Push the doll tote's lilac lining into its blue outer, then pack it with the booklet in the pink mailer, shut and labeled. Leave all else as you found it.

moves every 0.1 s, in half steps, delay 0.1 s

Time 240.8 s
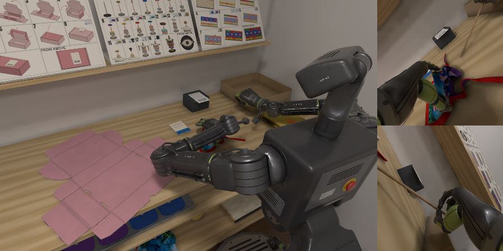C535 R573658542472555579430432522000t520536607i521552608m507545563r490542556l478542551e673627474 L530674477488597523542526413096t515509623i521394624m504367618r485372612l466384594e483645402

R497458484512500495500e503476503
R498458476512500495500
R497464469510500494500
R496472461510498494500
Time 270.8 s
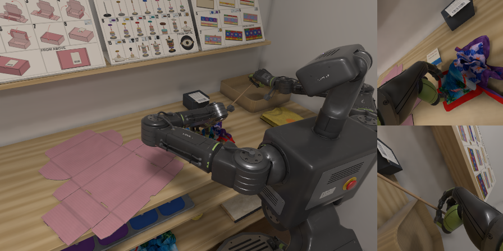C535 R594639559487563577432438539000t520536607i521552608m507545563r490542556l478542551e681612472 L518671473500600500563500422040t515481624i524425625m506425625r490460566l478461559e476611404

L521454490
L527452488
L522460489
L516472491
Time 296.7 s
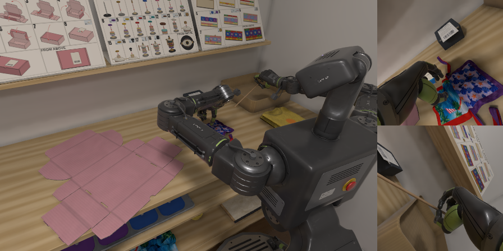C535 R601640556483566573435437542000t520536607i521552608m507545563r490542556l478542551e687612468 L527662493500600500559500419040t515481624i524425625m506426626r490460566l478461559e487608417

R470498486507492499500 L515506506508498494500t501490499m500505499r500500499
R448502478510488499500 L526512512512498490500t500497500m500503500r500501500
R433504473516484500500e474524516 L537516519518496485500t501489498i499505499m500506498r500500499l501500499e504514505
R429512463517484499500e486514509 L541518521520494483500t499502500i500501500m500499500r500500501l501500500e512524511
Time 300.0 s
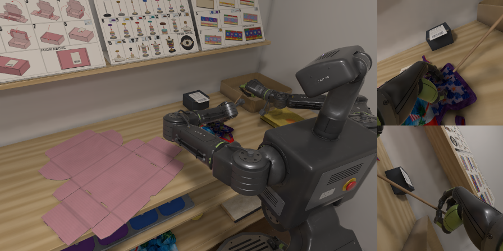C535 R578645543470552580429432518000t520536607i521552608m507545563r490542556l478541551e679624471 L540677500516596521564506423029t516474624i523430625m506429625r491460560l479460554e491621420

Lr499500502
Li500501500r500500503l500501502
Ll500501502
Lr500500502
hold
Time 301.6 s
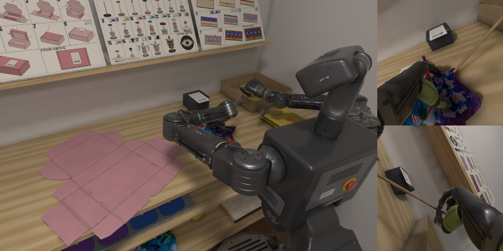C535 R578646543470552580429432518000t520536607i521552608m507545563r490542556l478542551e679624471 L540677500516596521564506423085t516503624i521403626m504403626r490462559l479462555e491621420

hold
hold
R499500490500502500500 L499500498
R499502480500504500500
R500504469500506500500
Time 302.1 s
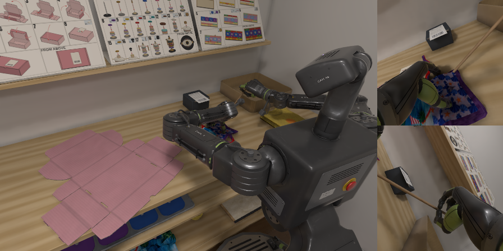C535 R578646542470552580429432518000t520536607i521552608m507545563r490542556l478542551e680624471 L540677500517596521564505423085t516502625i521402626m504402625r490462559l479462555e491621420

R499506462502508499500
R499508459500510500500
R499508459500510500500
R499508464500508500500e494502502
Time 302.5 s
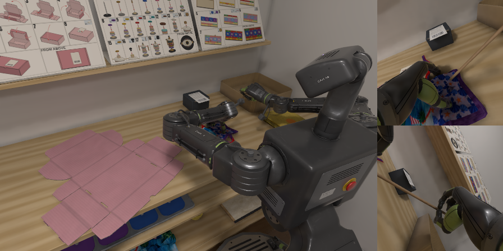C535 R578648533476552582431431523000t520536607i521552608m507545563r490542556l478542551e680626471 L540677500516596521564506423086t516503625i521402626m504402625r490462559l479462555e491621420

R497510471
R495512481500502500500
R493516488
R494516492
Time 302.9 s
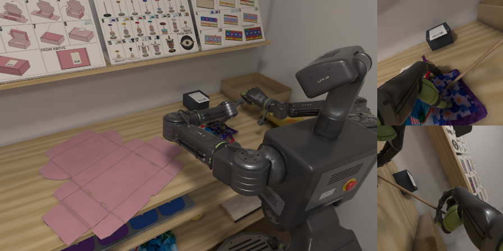C535 R578651528478552583432432525000t520536607i521552608m507545563r490542556l478541551e679627471 L540677500516596521564506423086t516503625i521402626m504402625r490462559l479462555e491621420

R492514494
R491512492500502500500
R491508489498504501500
R490506488497504503500
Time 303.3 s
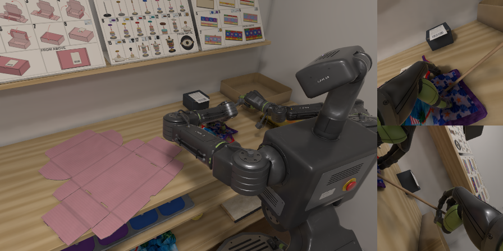C535 R576654527479552583432431526000t520536607i521552608m507545563r490542556l478542551e678629471 L540677500516596521564506423086t516503625i521402626m504402625r490462559l479462555e491621420

R490504488
R491502489498502501500
R495500491498504501500
R495500494
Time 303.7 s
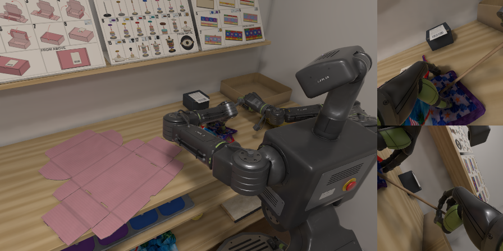C535 R575655525480553582433431528000t520536607i521552608m507545563r490542556l478542551e676631472 L540677500516596521564506423086t516503625i521402626m504402625r490462559l479462555e491621420

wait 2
R500496497
hold
R497500497500500503500
R496504498498500504500
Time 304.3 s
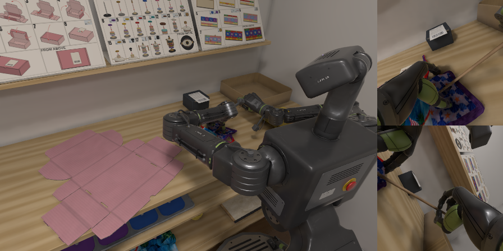C535 R574656525481553582434431529000t520536607i521552608m507545563r490542556l478542551e675631472 L540677500516596521564506423086t516503625i521402626m504402625r490462559l479462555e491621420

R493508498497500505500
R491510495495500507500
R491510492495500507500
R491508492495500507500
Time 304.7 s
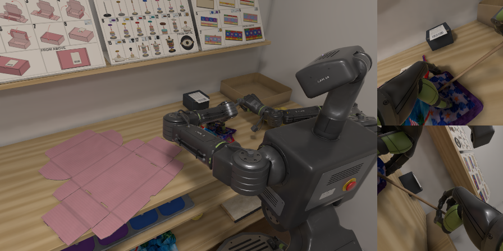C535 R573658524478555581437429531000t520536607i521552608m507545563r490542556l478542551e674633472 L540677500516596521564506423086t516503625i521402626m504402625r490462559l479462555e491621420

R491508492495500507500
R489510491495500507500
R491506492494500505500e493500504
R495502494497500503500
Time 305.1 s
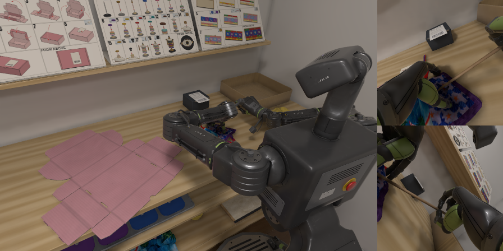C535 R571660523476557579441427534000t520536607i521552608m507545563r490542556l478542551e673635472 L540677500516596521564506423086t516503625i521402626m504402625r490462559l479462555e491621420

R497500497
hold
hold
hold
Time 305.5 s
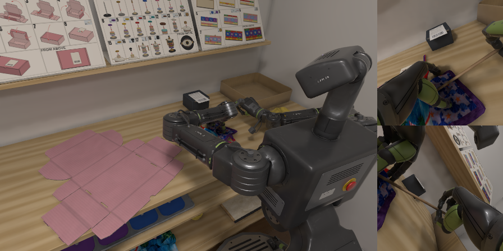C535 R570661522475558578442427535000t520536607i521552608m507545563r490542556l478542551e672635472 L540677500516596521564506423086t516503625i521402626m504402625r490462559l479462555e491621420

R499500498497500503500
R500506500491500505500
R501512502488500507500
R503514503486500509500
R500514503485500507500
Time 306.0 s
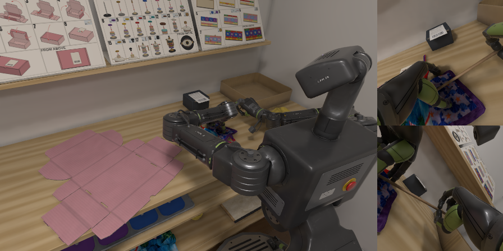C535 R570664523472562574445427540000t520536607i521552608m507545563r490542556l478542551e673636472 L540677500516596521564506423086t516503625i521402626m504402625r490462559l479462555e491621420

R498514501485500507500
R493512495490498506500
R489508493494498505500
R485504489495498504500
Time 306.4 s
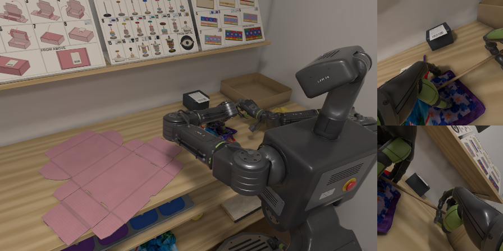C535 R569667523469567568448428547000t520536607i521552608m507545563r490542556l478542551e673637472 L540677500516596521564506423086t516503625i521402626m504402625r490462559l479462555e491621420

R484502487
R483502486498500501500
R483502486498500501500
R484500487500498500500
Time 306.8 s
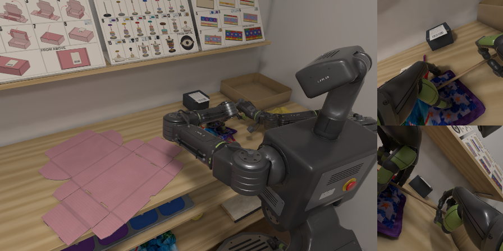C535 R566668520467568566449428548000t520536607i521552608m507545563r490542556l478541551e670638472 L540677500516596521564506423086t516503625i521402626m504402625r490462559l479462555e491621420

R483496489e487498506
R483494486503498497500e485496507
R483494486505498496500e482498507
R483494486505498496500
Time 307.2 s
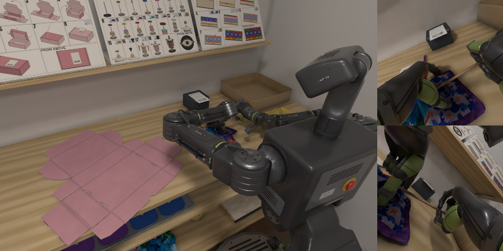C535 R562668517467567566448429547000t520536607i521552608m507545563r490542556l478542551e666639473 L540677500516596521564506423086t516503625i521402626m504402625r490462559l479462555e491621420

R484492487505498496500
R487492490
R491494492503500497500
R495496494
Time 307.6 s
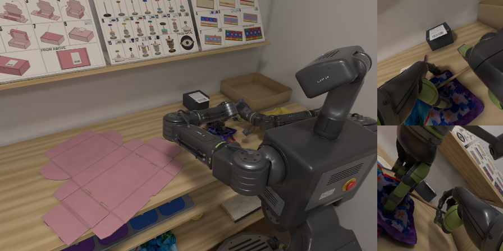C535 R559667516468566567446429544000t520536607i521552608m507545563r490542556l478542551e664639474 L540677500516596521564506423086t516503625i521402626m504402625r490462559l479462555e491621420

hold
hold
hold
hold
R504498499
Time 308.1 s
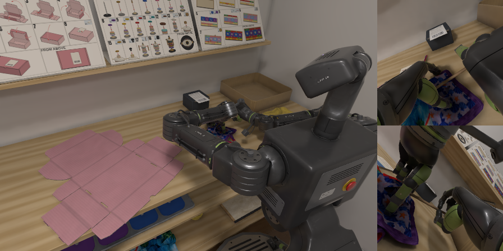C535 R559667515468566568445429544000t520536607i521552608m507545563r490542556l478541551e664639474 L540677500516596521564506423086t516503625i521402626m504402625r490462559l479462555e491621420

R508498501500498500500
R514498501500496500500
R518498500500496500500
R520498502500496500500
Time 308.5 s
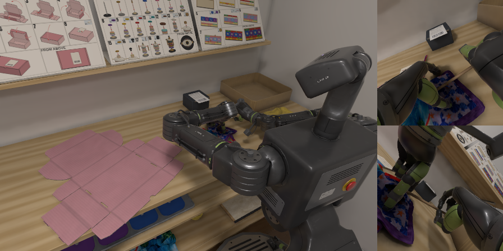C535 R561667516467566567444429543000t520536607i521552608m507545563r490542556l478542551e666638474 L540677500516596521564506423086t516503625i521402626m504402625r490462559l479462555e491621420

R518498503500494500500
R517496504502494499500
R512496505505494496500
R508496506506494495500
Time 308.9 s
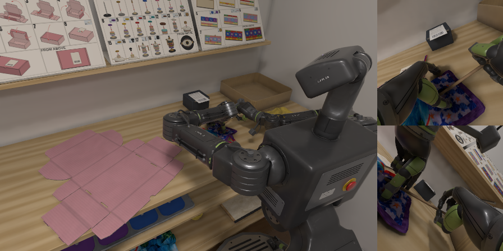C535 R565667517465566567442429539000t520536607i521552608m507545563r490542556l478542551e672637472 L540677500516596521564506423086t516503625i521402626m504402625r490462559l479462555e491621420

R504496505505496496500
R501496502503498497500
hold
hold
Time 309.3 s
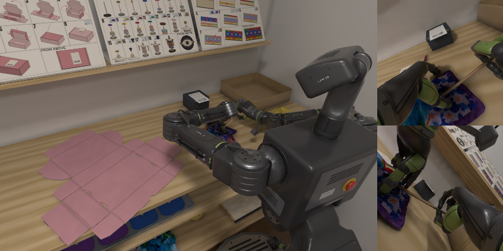C535 R566666518464565567439429536000t520536607i521552608m507545563r490542556l478542551e673636472 L540677500516596521564506423086t516503625i521402626m504402625r490462559l479462555e491621420

hold
L500494497
L500486497
L499474498
L497464497
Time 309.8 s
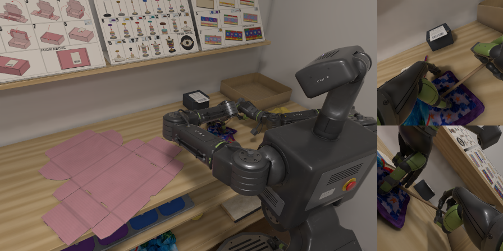C535 R566667518465565567439429536000t520536607i521552608m507545563r490542556l478542551e673636472 L540675500516596521564506423086t515503625i521402626m504402625r490462559l479462555e491621420

Rt501507497 L497464490498496501500
L493468482494494502500e497474500
L487474472491492505500e497470500
L483482462488490507500e495478497
